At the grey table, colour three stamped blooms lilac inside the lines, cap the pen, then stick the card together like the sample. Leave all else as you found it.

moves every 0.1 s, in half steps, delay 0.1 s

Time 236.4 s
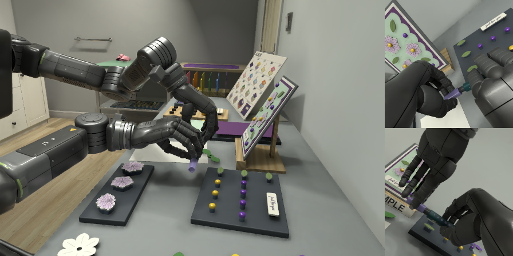C519 R502562393576565503565424498009t515534624i520558625m504558624r488556621l472555609e415553320 L505561411500600500400500507009t515465624i520442625m504442625r488446622l472443609e440539476

R499498506
R499498511
R497498510
R497496510
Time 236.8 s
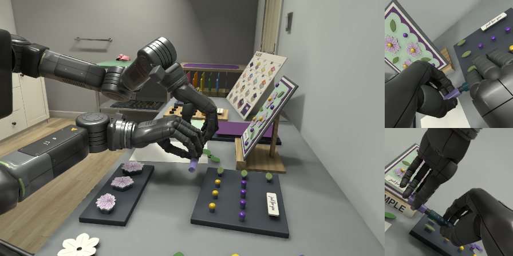C519 R502562394576565502565424498009t515533624i519558625m504558624r488556621l472555609e416553321 L505561411500600500400500507009t515465624i520441625m504442625r488446622l472443609e440539476

Rt503526490i500485494 Lt502481493i500514494
Rt503529488i500483493m501494498
Rt504532485i501482492m501494497r501497499
Rt504531486
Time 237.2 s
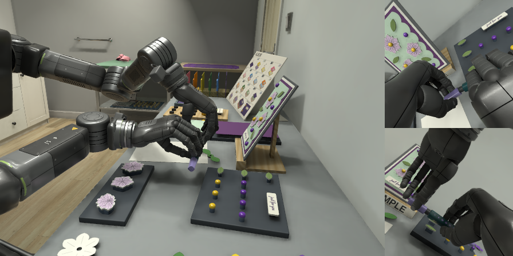C519 R502562395576565502565424498009t515534624i520558625m504558624r488556621l472555609e416553321 L505561412500600501400500507009t514465624i520442625m504442625r488446622l472443609e440539476

hold
R497498501i498481491 Lt502480492
R499498497
R500500496
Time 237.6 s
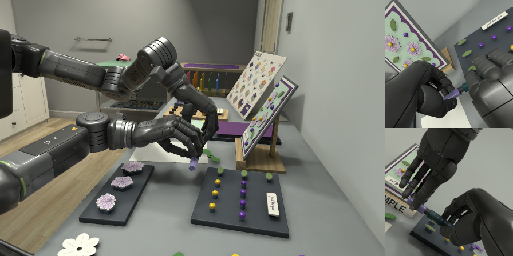C519 R502562394576565502565424498009t516534624i522558625m505558624r488556621l472555609e416553321 L505561411500600500400500507009t514465624i520442625m504442625r488446622l472443609e440539476

R500500496 Lt503479492
R499498497t502524490i498485494m500496498 Lt503478492i500515494m501507497
Rt501522492i498486495m500496499
R498498504
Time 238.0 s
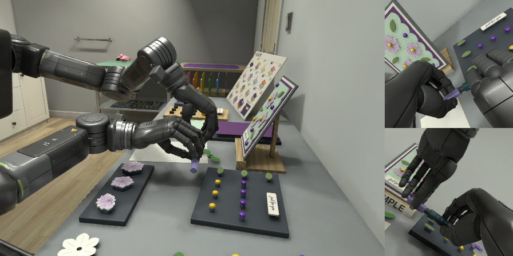C519 R502562393576565503565424498009t516534624i521559625m505558624r488556621l472555609e415553320 L505561411500600500400500507008t515465624i520442625m504442625r488446622l472443609e440539476

R499498506t502522492
R499498511
R497498510
R497498510t503525490i500485494m500495498 Lt502479492i500515494
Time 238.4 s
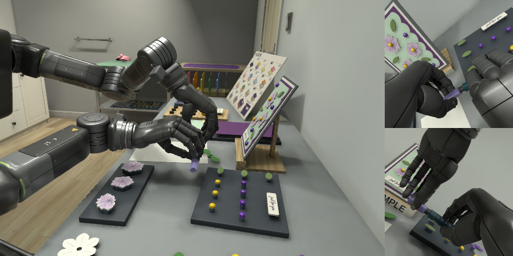C519 R502562394576565502565424498010t515534624i520558625m505558625r488556621l472555609e416554321 L505561411500600500400500507008t515465624i520441625m504442625r488446622l472443609e440539476

Rt503529488i500483493m500494497
Rt504532486i499481492m500493497r500496498
hold
Rt504531486
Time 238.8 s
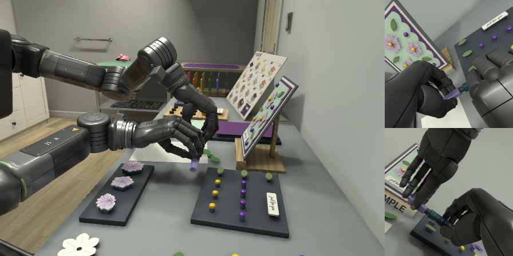C519 R502562395576565502565424498009t514534624i518558625m504558625r488556621l472555609e416554322 L505561412500600501400500507008t515465624i522442625m504442625r488446622l472443609e440539476

R497496501i502482492 Lt502480493i499514494m500507497
R497496496e501492494
R497496494
R497498494
